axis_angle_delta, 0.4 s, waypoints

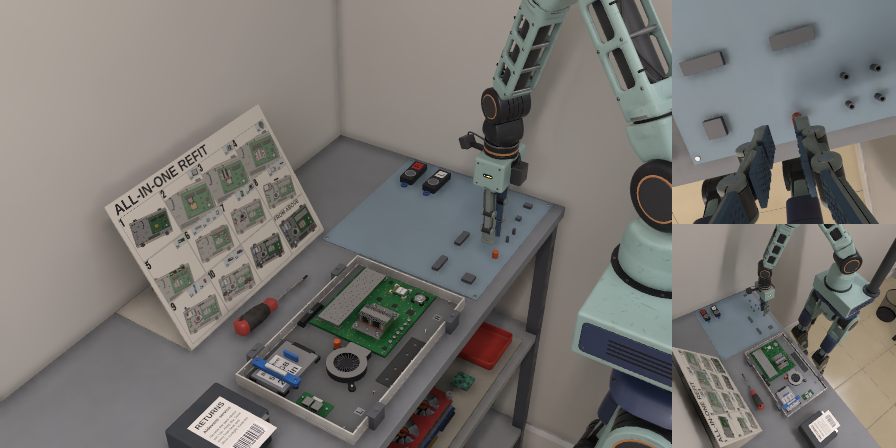R 375 -163 75, 0 1 -100, 0 -100 -1, 21. Base. Camera -136 1072 1077, 47 -65 -60, -83 -56 -3

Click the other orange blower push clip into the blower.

position: -0.4 -1.4 -1.3; rotation: -0.98 0.16 -0.08 0.5
base: 0.0 0.0 0.0
